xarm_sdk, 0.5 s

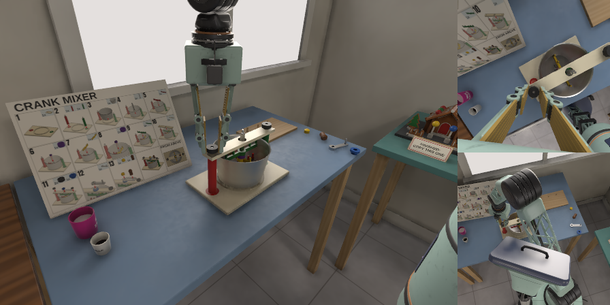R 533 398 175, 1 1 -100, -29 -96 -1, 30. Base. Camera -10 607 488, 78 -37 -51, -41 -91 3
arm.set_servo_cartesian([532.6, 398.1, 174.9, -179.5, -0.3, -17.0])
arm.set_gripper_position(147)
base.move(0.0, 0.0, 0.0)

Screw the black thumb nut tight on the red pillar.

arm.set_servo_cartesian([532.5, 397.9, 173.9, -179.4, 0.5, -63.3])
arm.set_gripper_position(91)
